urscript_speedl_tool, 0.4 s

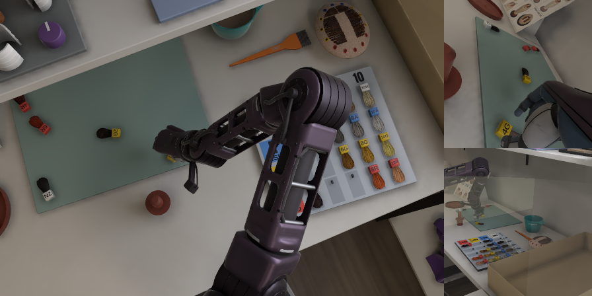R -116 1083 244, 0 100 0, -91 0 41, 19, tips 13 17 105, 12 61 105, 5 36 62, -9 34 55, -18 33 50. Base. Camera 1130, 0 97 23, 100 0 0

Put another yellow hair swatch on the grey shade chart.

speedl(in_tool([-0.004, 0.001, 0.031, 0.00, 0.00, 0.00]), a=5)
rq_move(196)
set_thumb([0.000, 0.000, 0.000])
set_index([0.000, 0.000, 0.000])
set_middle([0.000, 0.000, 0.000])
set_ring([0.000, 0.000, 0.000])
set_little([0.000, 0.000, 0.000])
set_base([0.000, 0.000, 0.000])
